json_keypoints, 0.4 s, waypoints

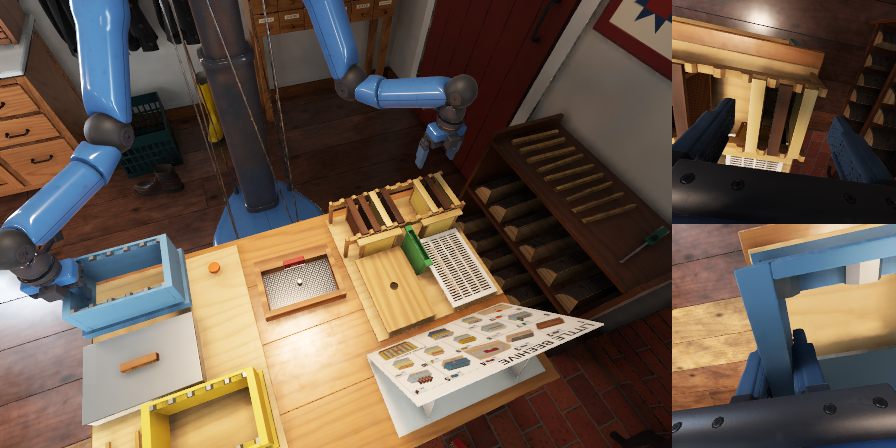R 513 -509 129, 0 0 -100, 1 100 0, 20. L 459 476 205, 0 0 -100, 0 100 0, 94. Base. Camera 1011 -79 921, -51 23 -83, 36 93 4
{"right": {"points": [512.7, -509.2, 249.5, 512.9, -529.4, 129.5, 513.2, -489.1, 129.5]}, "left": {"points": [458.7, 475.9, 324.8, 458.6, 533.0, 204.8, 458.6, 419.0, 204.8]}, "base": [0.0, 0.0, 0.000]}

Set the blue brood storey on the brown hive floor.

{"right": {"points": [549.7, -357.0, 271.3, 549.2, -365.1, 151.2, 549.6, -344.9, 151.5]}, "left": {"points": [458.3, 476.4, 324.8, 458.3, 533.3, 204.8, 458.3, 419.3, 204.8]}}
